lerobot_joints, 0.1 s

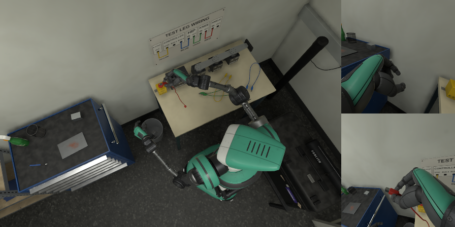R joints 107 -1 -44 71 52 -76 87, 539 171 579, 17 81 -56, 98 -12 13, 2, tips 17 34 124, 16 57 125, 6 45 63, -10 43 56, -22 42 51. L joints 7 22 28 122 32 -61 42, 530 400 199, 67 -38 -63, -67 -67 -31, 12, tips 15 -28 125, 15 -66 125, 6 -44 74, -10 -40 66, -22 -39 59. Torso joints 275. Base. Camera 35 339 1620, 31 -10 -95, -47 -88 -6
{"right_j1.pos": 107.2, "right_j2.pos": -1.2, "right_j3.pos": -44.2, "right_j4.pos": 70.5, "right_j5.pos": 51.6, "right_j6.pos": -76.2, "right_j7.pos": 87.0, "right_grip.pos": 2, "right_thumb_x.pos": 17.0, "right_thumb_y.pos": 33.8, "right_thumb_z.pos": 123.9, "right_index_x.pos": 16.3, "right_index_y.pos": 56.7, "right_index_z.pos": 125.4, "right_middle_x.pos": 6.2, "right_middle_y.pos": 45.0, "right_middle_z.pos": 62.6, "right_ring_x.pos": -10.0, "right_ring_y.pos": 43.3, "right_ring_z.pos": 55.7, "right_little_x.pos": -22.0, "right_little_y.pos": 42.0, "right_little_z.pos": 50.6, "left_j1.pos": 7.3, "left_j2.pos": 22.0, "left_j3.pos": 27.8, "left_j4.pos": 122.4, "left_j5.pos": 32.5, "left_j6.pos": -61.0, "left_j7.pos": 42.4, "left_grip.pos": 13, "left_thumb_x.pos": 15.4, "left_thumb_y.pos": -27.5, "left_thumb_z.pos": 124.7, "left_index_x.pos": 15.0, "left_index_y.pos": -66.2, "left_index_z.pos": 125.4, "left_middle_x.pos": 6.1, "left_middle_y.pos": -43.6, "left_middle_z.pos": 74.3, "left_ring_x.pos": -9.7, "left_ring_y.pos": -39.7, "left_ring_z.pos": 66.0, "left_little_x.pos": -21.6, "left_little_y.pos": -38.8, "left_little_z.pos": 59.4, "t1.pos": 275.0, "forward.pos": 0.0, "left.pos": 0.0, "turn_left.pos": 0.0}

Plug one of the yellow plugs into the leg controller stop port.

{"right_j1.pos": 104.2, "right_j2.pos": -1.3, "right_j3.pos": -45.4, "right_j4.pos": 73.1, "right_j5.pos": 51.0, "right_j6.pos": -75.5, "right_j7.pos": 87.0, "right_grip.pos": 0, "right_thumb_x.pos": 17.9, "right_thumb_y.pos": 45.1, "right_thumb_z.pos": 120.2, "right_index_x.pos": 18.0, "right_index_y.pos": 45.7, "right_index_z.pos": 121.4, "right_middle_x.pos": 6.1, "right_middle_y.pos": 45.0, "right_middle_z.pos": 62.6, "right_ring_x.pos": -10.4, "right_ring_y.pos": 42.9, "right_ring_z.pos": 55.7, "right_little_x.pos": -21.5, "right_little_y.pos": 42.0, "right_little_z.pos": 50.9, "left_j1.pos": 7.3, "left_j2.pos": 22.0, "left_j3.pos": 27.8, "left_j4.pos": 122.4, "left_j5.pos": 32.5, "left_j6.pos": -61.0, "left_j7.pos": 42.4, "left_grip.pos": 13, "left_thumb_x.pos": 15.3, "left_thumb_y.pos": -27.6, "left_thumb_z.pos": 124.7, "left_index_x.pos": 15.6, "left_index_y.pos": -66.4, "left_index_z.pos": 125.8, "left_middle_x.pos": 5.9, "left_middle_y.pos": -43.6, "left_middle_z.pos": 74.9, "left_ring_x.pos": -9.8, "left_ring_y.pos": -39.7, "left_ring_z.pos": 65.9, "left_little_x.pos": -20.7, "left_little_y.pos": -38.4, "left_little_z.pos": 59.9, "t1.pos": 275.0, "forward.pos": 0.1, "left.pos": 0.0, "turn_left.pos": 0.0}
